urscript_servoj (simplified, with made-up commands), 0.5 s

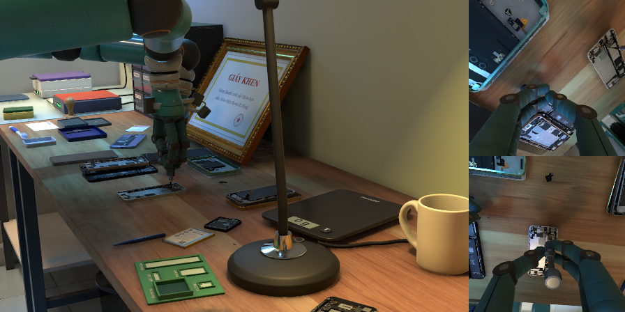R joints 118 50 -91 99 96 -75 154, 505 -72 67, 1 0 -100, 16 -99 0, 4, tips 0 -10 145, 12 11 146, -12 12 146. L joints 103 39 -73 67 -78 90 -89, 549 66 34, -28 -12 -95, -70 -65 29, 0, tips 0 6 145, 12 -4 146, -12 -3 146. Torso joints 381. Base. Camera 71 -1256 391, 43 87 -25, 90 -45 -2
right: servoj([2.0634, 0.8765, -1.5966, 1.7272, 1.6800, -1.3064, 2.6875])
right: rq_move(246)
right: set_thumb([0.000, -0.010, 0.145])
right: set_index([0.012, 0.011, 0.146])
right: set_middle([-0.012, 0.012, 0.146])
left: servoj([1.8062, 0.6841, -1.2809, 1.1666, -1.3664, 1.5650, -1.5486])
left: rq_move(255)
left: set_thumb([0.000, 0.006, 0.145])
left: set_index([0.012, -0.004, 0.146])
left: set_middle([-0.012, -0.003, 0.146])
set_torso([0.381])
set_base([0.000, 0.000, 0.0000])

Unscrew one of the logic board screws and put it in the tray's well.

right: servoj([2.0606, 0.8745, -1.5980, 1.7252, 1.6783, -1.3046, 2.6868])
right: rq_move(255)
right: set_thumb([0.000, 0.009, 0.135])
right: set_index([0.012, -0.003, 0.140])
right: set_middle([-0.012, -0.005, 0.137])
left: servoj([1.8063, 0.6833, -1.2809, 1.1650, -1.3663, 1.5653, -1.5494])
left: set_thumb([0.000, 0.004, 0.144])
left: set_index([0.012, -0.002, 0.145])
left: set_middle([-0.012, -0.002, 0.146])
set_base([0.000, 0.000, -0.0001])
